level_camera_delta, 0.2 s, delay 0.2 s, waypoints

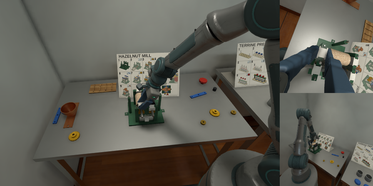R -5 552 536, -42 91 8, -11 -14 98, 24. Base. Camera 713, -1 67 74, 100 2 0

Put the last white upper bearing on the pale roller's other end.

R501510500502502501476 B500499500
